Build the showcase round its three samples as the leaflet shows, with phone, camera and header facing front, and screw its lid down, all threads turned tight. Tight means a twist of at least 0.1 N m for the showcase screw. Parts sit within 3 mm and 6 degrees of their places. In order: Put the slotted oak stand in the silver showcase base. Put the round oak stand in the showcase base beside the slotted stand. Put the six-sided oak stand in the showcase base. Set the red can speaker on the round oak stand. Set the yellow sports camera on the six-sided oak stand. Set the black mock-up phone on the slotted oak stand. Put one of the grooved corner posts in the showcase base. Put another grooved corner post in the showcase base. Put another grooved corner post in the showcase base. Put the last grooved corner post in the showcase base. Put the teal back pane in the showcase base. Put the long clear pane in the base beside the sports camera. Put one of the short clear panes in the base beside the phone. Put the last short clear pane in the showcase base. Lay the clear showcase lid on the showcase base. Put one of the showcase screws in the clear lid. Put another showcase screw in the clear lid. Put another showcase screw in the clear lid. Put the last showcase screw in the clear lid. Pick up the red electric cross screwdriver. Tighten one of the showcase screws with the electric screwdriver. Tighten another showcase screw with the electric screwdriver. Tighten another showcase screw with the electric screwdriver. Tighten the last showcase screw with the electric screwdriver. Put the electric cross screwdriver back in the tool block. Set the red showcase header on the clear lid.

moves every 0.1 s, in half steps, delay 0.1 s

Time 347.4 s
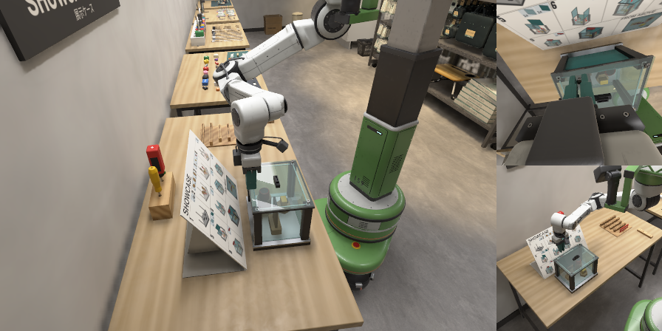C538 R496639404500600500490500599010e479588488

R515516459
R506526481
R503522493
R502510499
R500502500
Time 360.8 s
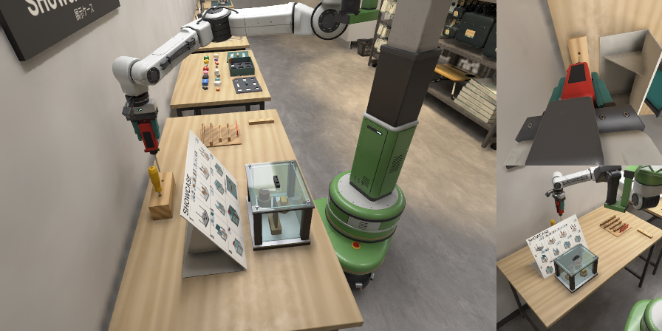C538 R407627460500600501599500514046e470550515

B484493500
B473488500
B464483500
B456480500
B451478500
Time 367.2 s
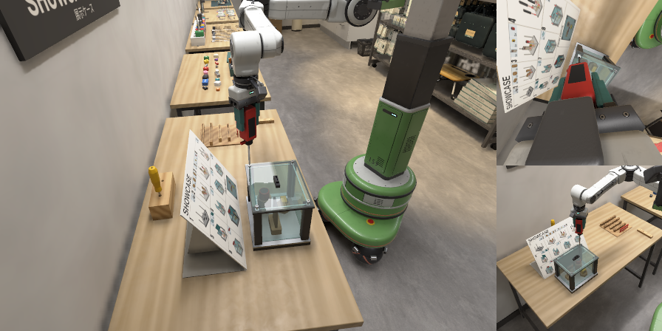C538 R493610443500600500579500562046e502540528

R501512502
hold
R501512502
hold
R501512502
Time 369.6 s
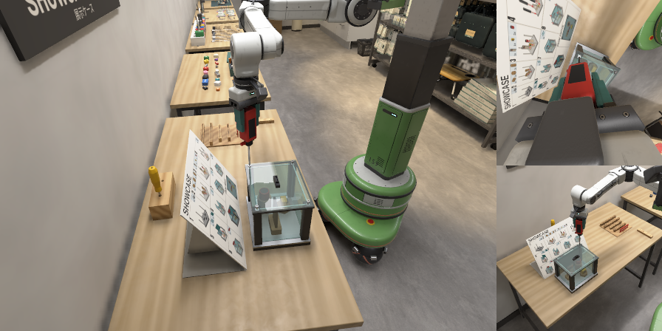C538 R493611443499600500578500563046e502541528

R501480502
R500470500500500500500
R500458500
R506466501
R518482501500494500500
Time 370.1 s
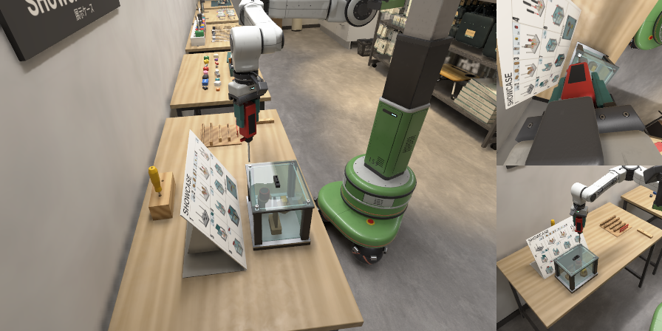C538 R493606443499600500578500563046e502538528

R538492505500486500500
R562498507502476499500e500492507
R579502510502468499500e500492507
R589504510500464500500e500498503
R591504510500462500500
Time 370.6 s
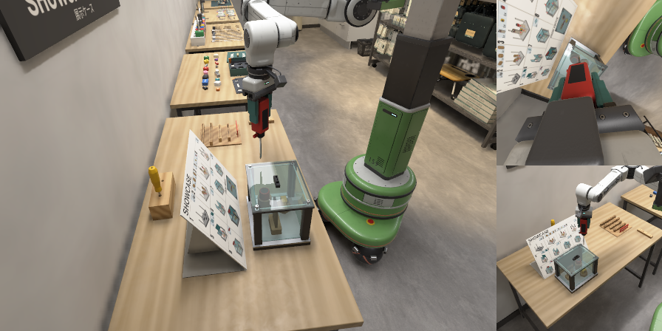C538 R505604444499600500566500575046e502536529

R591504510500464500500e501500492
R589506510502466499500e502498486
R567502508502474499500e502498486
R544500505500482500500e502500489
R524500502499490498500e500498497
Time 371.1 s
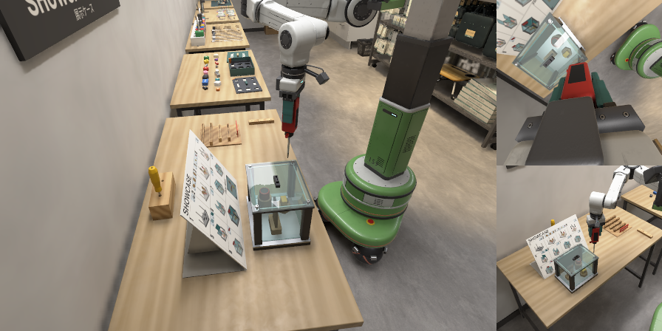C538 R528606447499600501540500592046e503536528

R513498501e500500497
hold
hold
hold
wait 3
R500502500
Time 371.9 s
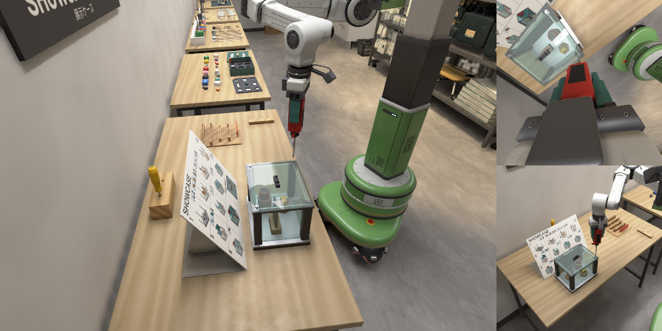C538 R531606447500600500536500593046e503537527

R500506500
R500510500
R500510500
R501510502
R501510502
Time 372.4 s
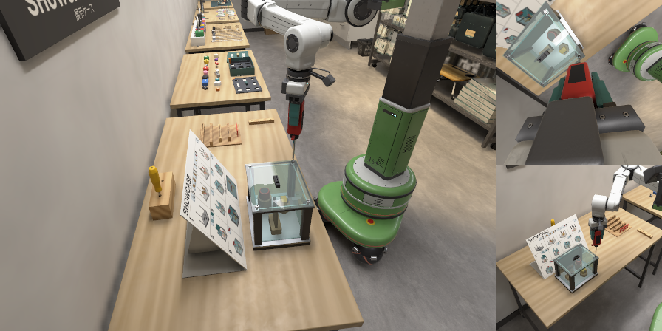C538 R531609447500600500536500593046e502538527

R500510500500500503500
R500512500
hold
R498512501500500500500
R498510501
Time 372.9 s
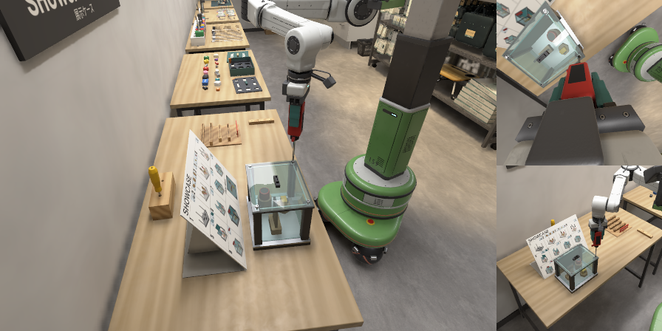C538 R531609447499600500536500593046e502539527

hold
hold
hold
hold
hold
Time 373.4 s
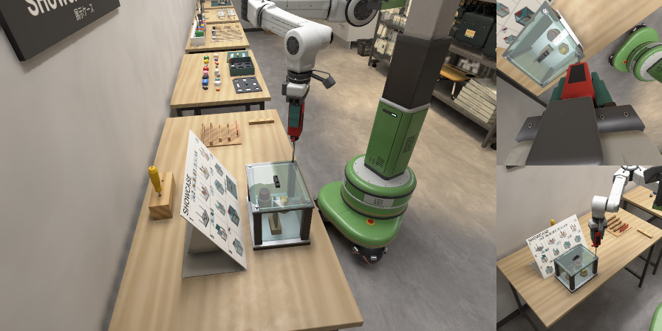C538 R531610447499600500536500593046e502539527

hold
hold
hold
R501510502
hold
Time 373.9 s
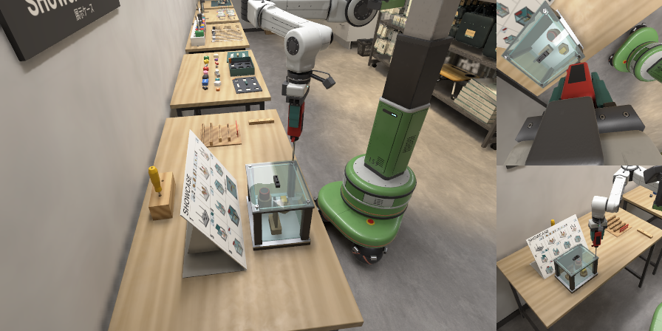C538 R531610447499600500536500593046e502539527

hold
hold
R498510501
hold
hold
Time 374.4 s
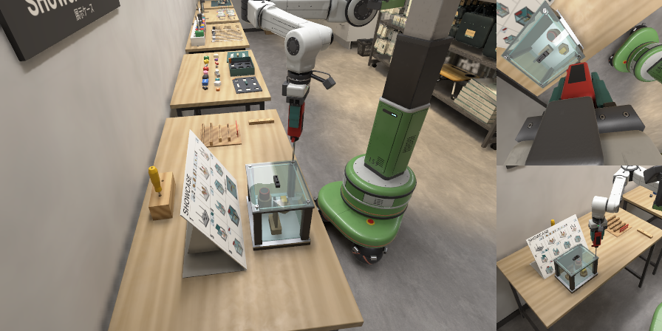C538 R531610447499600500536500593046e502540527

hold
hold
R501510502
hold
hold
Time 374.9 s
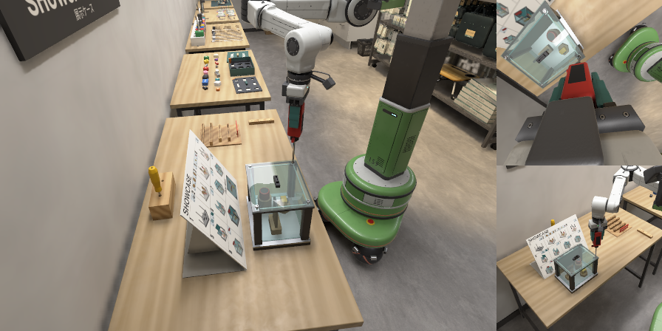C538 R531610447499600500536500593046e502540527

R498510501
hold
R498510501
hold
hold
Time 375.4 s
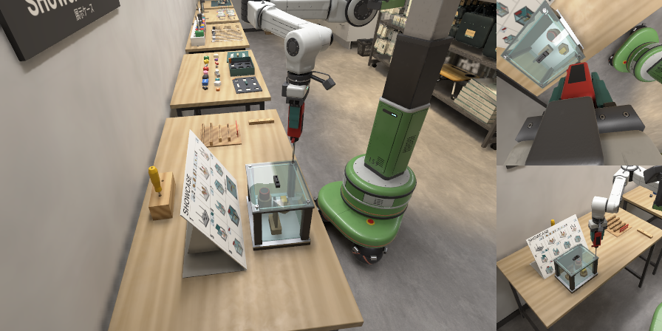C538 R531611447499600500536500593046e502540527

hold
hold
hold
hold
R501510502
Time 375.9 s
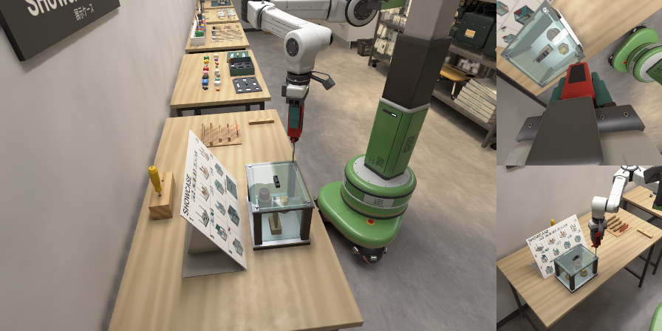C538 R531611447500600500534500594046e502540527

hold
hold
hold
R501498502500502500500
R501486502500500500500
R500478500
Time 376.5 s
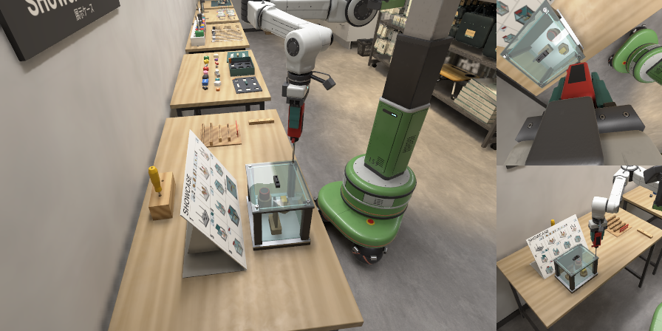C538 R531611447499600500534500594046e502540527

R500468500
R500466500
R500472497
R502480486
R505488469
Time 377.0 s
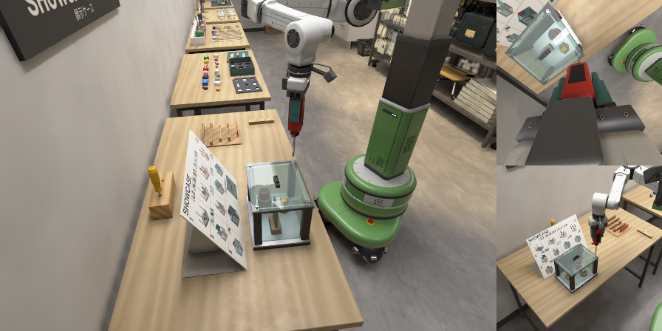C538 R531605446499600500534500594046e503537527

R506498444
R508500420498500501500e515504425
R511502406e523504409
R510502399e529502407
R511502396e535508405
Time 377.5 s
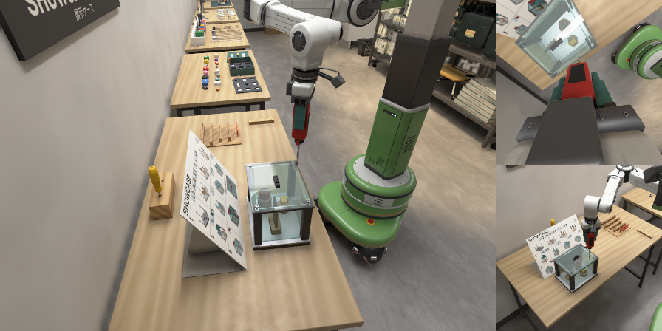C538 R533604430499600500534500594046e506537511

R511502396e541508406
R513502402e544510411
R511500410e546508420
R507500431
R504500455
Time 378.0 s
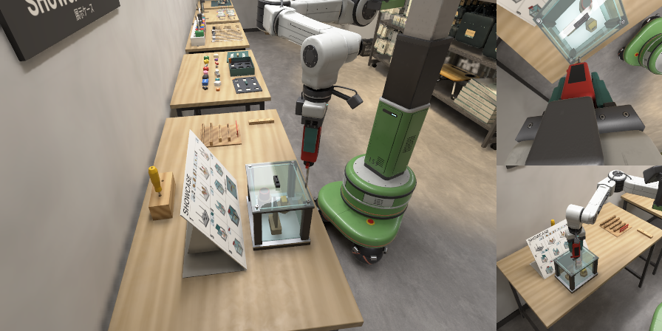C538 R535605404499600500534500594046e517540487

R501498477
R500496490
R500496497
hold
hold
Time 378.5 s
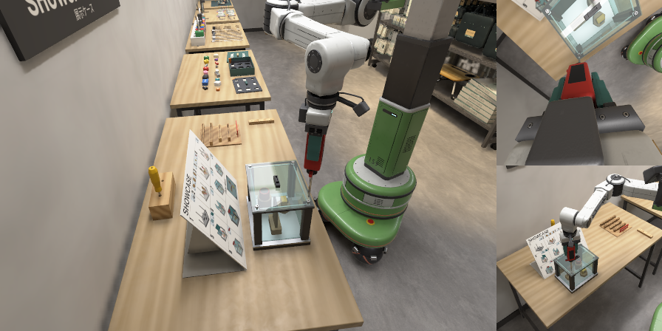C538 R536605397499600500534501594046e520541482

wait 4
R500500500
R498506501
R498510501502500499500
R500512500
R500512500
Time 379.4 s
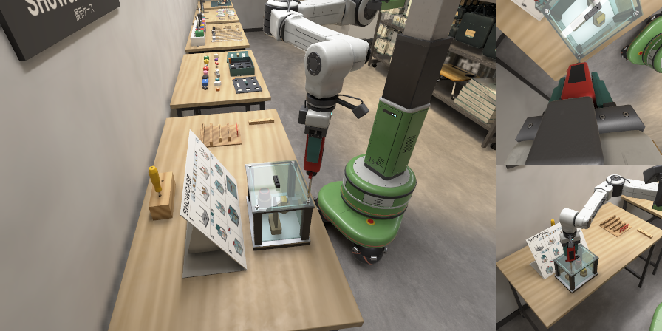C538 R536607397499600500534500594046e520542481

R500512500
R500510500
R501512502
R501514502
hold
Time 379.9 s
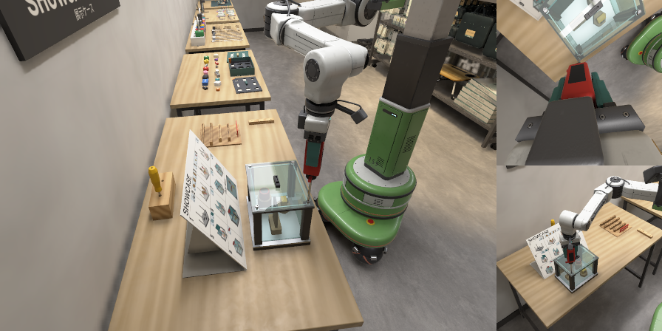C538 R536610397499600500534500594046e521544481

hold
hold
R501512502
hold
hold
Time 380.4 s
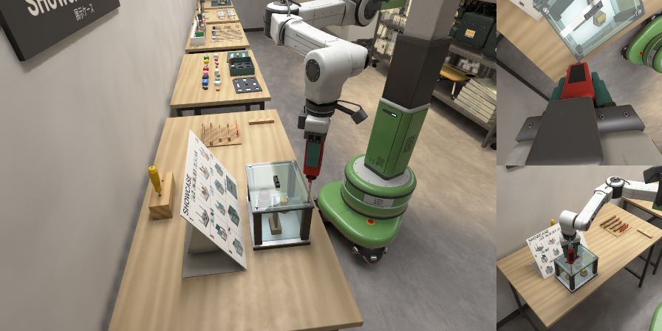C538 R536610397499600500534500594046e521544481

hold
hold
hold
R501512502
hold
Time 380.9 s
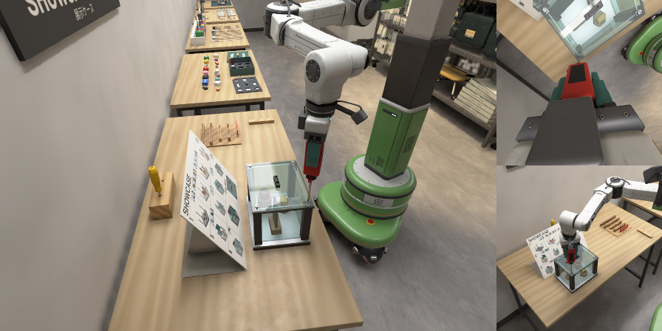C538 R536610397499600500534500594046e521544481

hold
R500512503
hold
R500512500
R500512500
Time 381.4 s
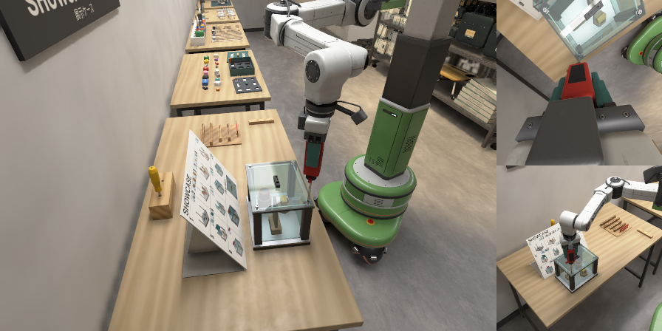C538 R536610397499600500534500594046e521544481

R501512502
hold
hold
hold
R501512502
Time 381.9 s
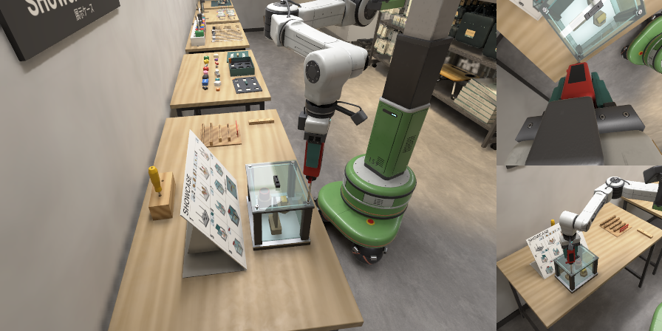C538 R536610397499600500534500594046e521544481

hold
R501514502
hold
hold
R500512500
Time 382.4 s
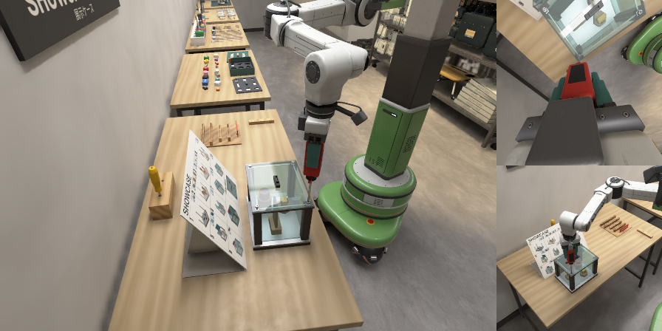C538 R536611397499600500534500594046e521544481

hold
hold
R500512503
hold
R501514502
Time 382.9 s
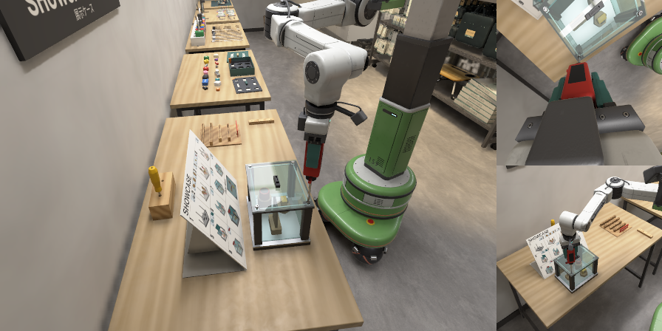C538 R536611397500600500533500594046e521544481

hold
R501512502
hold
hold
R501500502500502500500
R500488500500500500500
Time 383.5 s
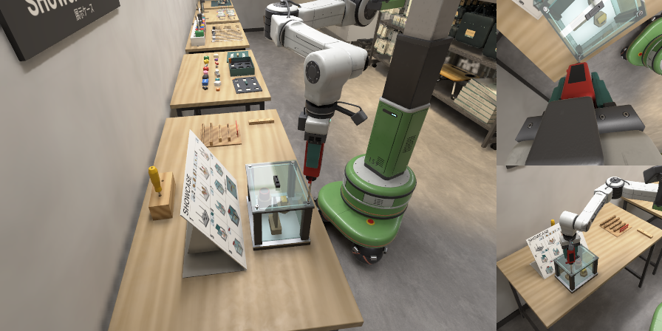C538 R536611397499600500533500595046e521544481

R500480500
R500472500
R500460500
R498470501
R487482499
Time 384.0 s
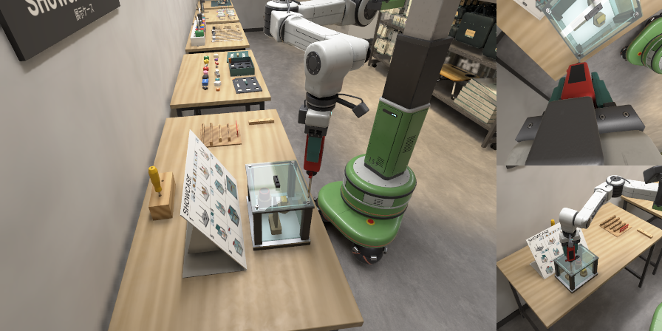C538 R536605397499600500533500594046e520542481

R472488498
R448496496e498496504
R425502492e500500503
R408504493e502504496
R403504492e507506493
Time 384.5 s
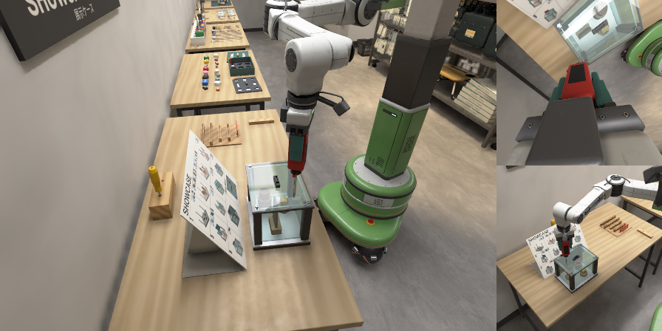C538 R523604396500600500533500594046e520541482

R404504490e514506485
R413504492
R434502494
R458498496
R479498498
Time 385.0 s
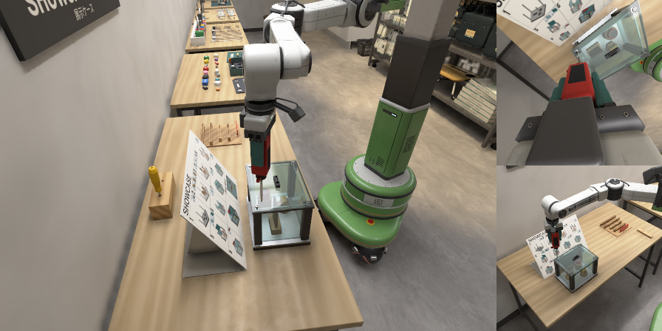C538 R501606394500600500533500594046e524544477

R492498499
R497498500
hold
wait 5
R500500500
R500506500498500501500
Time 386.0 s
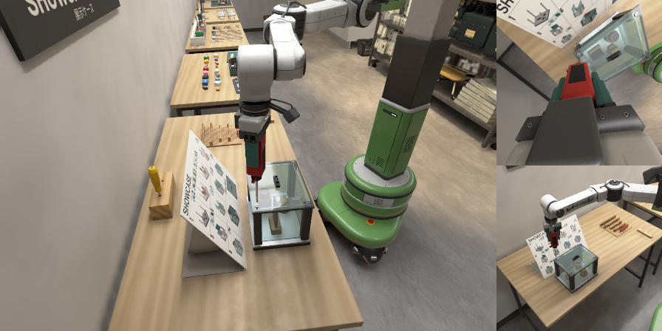C538 R499606394499600500533500594046e525544475

R500510500
R498510501
R500510500
R500512500
R500512500
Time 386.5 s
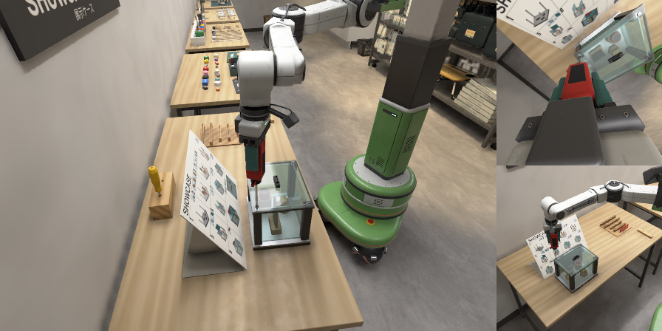C538 R498609394499600500533501595046e525546476

R500514500
hold
hold
R500514500
hold
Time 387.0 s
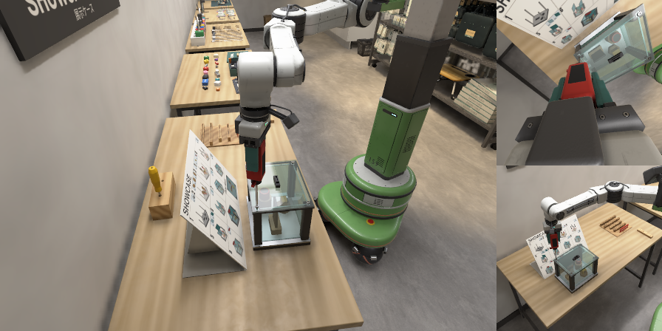C538 R498609394499600500533500595046e525547475

hold
hold
hold
hold
R500514500
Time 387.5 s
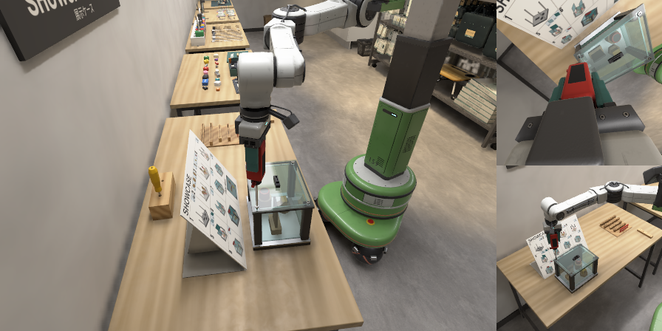C538 R498610394499600500533500595046e525547475

hold
hold
hold
hold
hold
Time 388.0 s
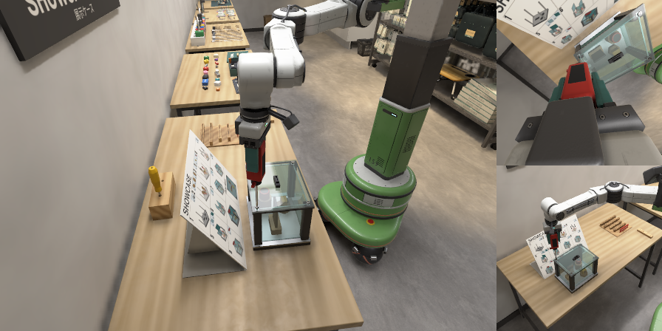C538 R499610394499600500533500595046e525547475

R500514500
hold
hold
hold
hold
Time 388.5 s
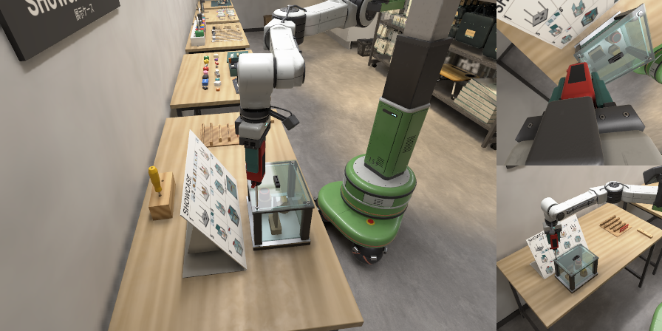C538 R498610394499600500533500595046e525547475

R500514500
hold
hold
hold
hold
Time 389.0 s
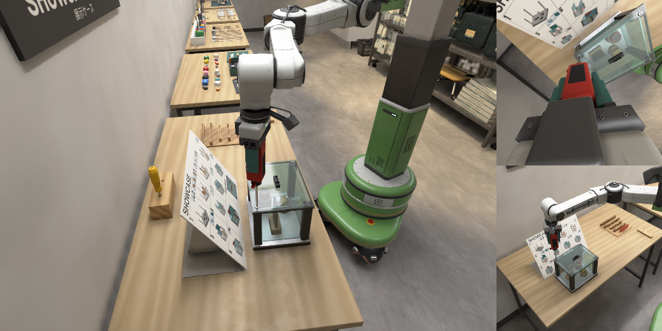C538 R498610394499600500533500595046e525547475

R500512500
hold
R500514500
hold
hold
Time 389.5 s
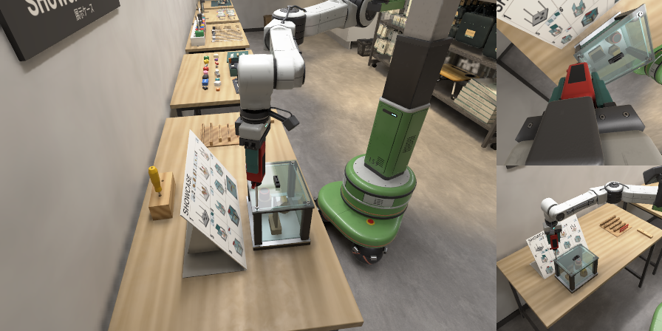C538 R499611394499600500532500595046e525547475

R500512500
hold
hold
hold
R500514500
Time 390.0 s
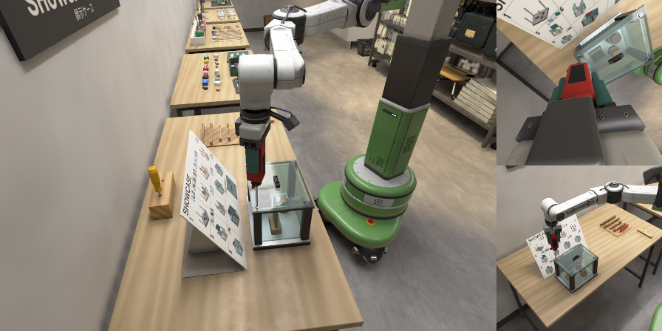C538 R499611394499600500531500595046e525547475

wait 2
R500500500500502500500
R500488500
R500480500500500500500
R500470500
R498458501
R499464506500502500500
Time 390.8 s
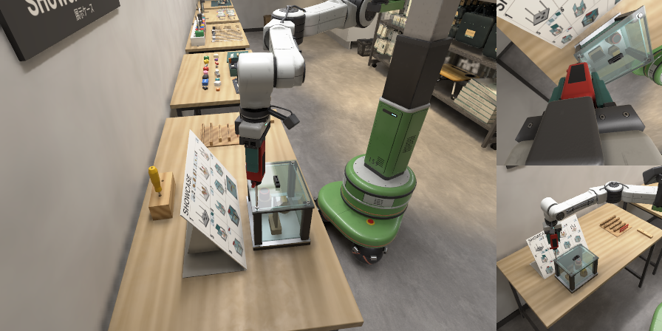C538 R498608393499600500531500595046e525546475

R484466519500508500500
R469464535500514500500
R453458554500522500500e464474549
R442452567499528498500e458468558
R434444573500532500500e463466561
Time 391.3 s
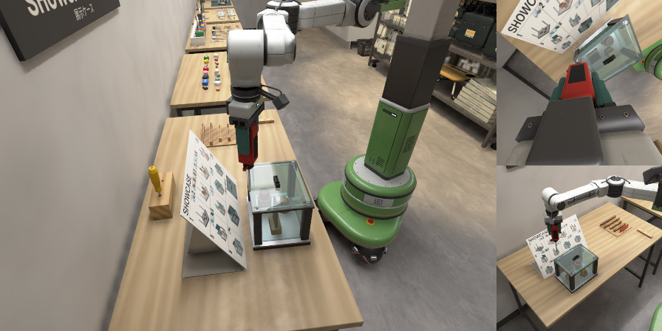C538 R492599400499600500540501591046e520541482

R434444573500532500500e469466560
R437444573500530500500e473466554
R435444574500530500500
R437446570500530500500
R443450564500528500500
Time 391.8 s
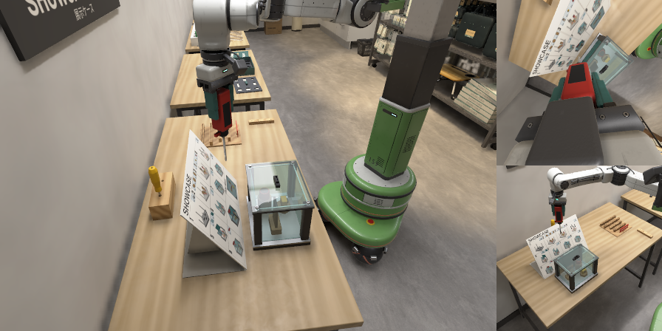C538 R475585420499600500565501576046e512532498

R455460550502522499500
R469472535500514500500
R486486518500506500500
R495494506500502500500
hold
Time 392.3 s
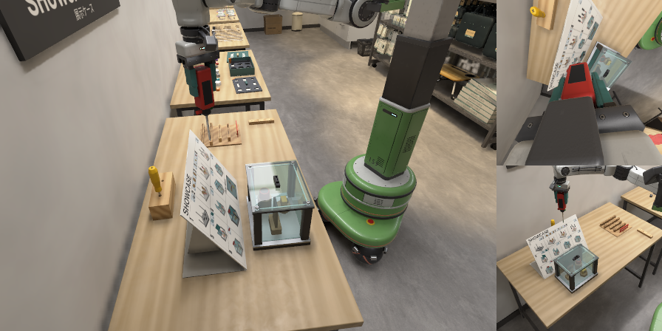C538 R464576432499600500577501564046e509529504

R502498499
hold
hold
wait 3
R501498502 B501500500
B505500500
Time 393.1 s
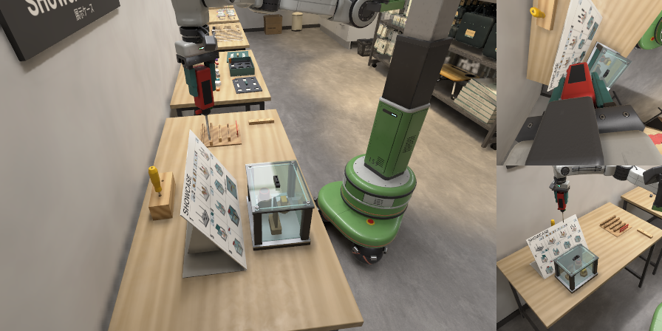C538 R464576431499600500577500564046e510529504

R500498500 B511500500
B517499500
B521499500
B525499500
B529500500
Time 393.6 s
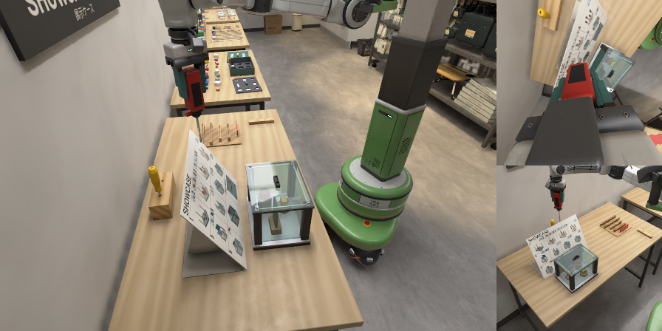C538 R457576428499600500577500564046e503529501

B531500500
B532499500
B533499500
B532499500
B530499500
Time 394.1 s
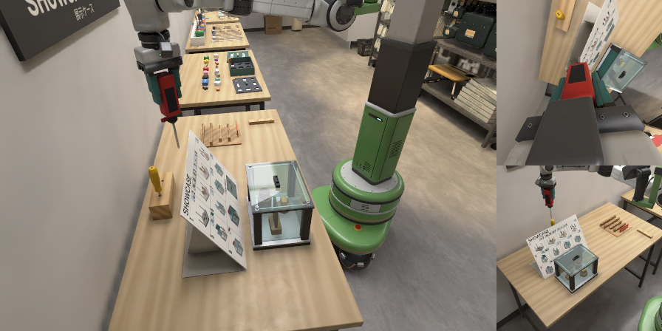C538 R441576421499600500577500564046e488529494

B527499500
B523499500
B518500500
B513500500
B508500500
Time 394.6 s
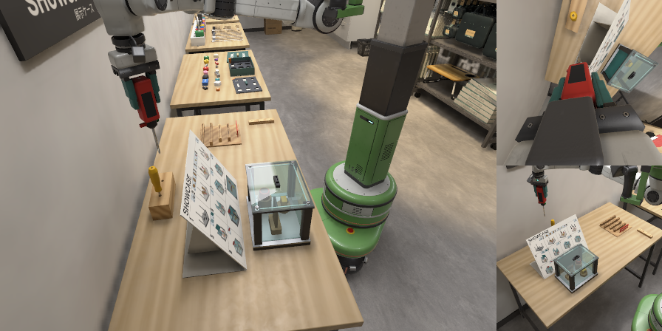C538 R429576415499600500577500564046e475529488

hold
hold
hold
hold
R491510519500504500500
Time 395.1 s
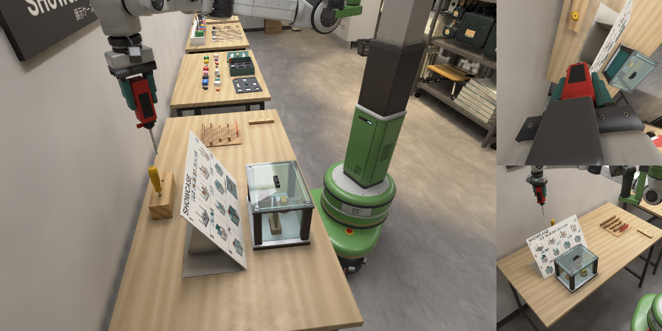C538 R428576415499600500577500564046e474529487

R482522540500510500500
R470538564500516500500
R465544577500518500500
R461552585500520500500e478522575
R461552585500522500500e484520573
